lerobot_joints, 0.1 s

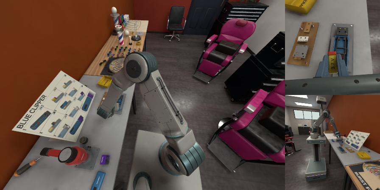R joints -41 46 36 119 76 -56 141, 347 450 68, 64 17 -75, 24 -97 -1, 18. Torso joints 547. Base. Camera -4 162 729, 58 9 -81, 16 -99 0
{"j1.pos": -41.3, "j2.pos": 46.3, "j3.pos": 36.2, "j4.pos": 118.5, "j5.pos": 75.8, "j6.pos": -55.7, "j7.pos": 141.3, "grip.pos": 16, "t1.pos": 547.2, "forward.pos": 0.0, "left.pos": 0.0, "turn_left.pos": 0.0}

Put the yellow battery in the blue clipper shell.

{"j1.pos": -44.1, "j2.pos": 48.3, "j3.pos": 35.0, "j4.pos": 116.2, "j5.pos": 80.5, "j6.pos": -62.1, "j7.pos": 146.6, "grip.pos": 0, "t1.pos": 547.3, "forward.pos": 0.1, "left.pos": 0.0, "turn_left.pos": 0.0}
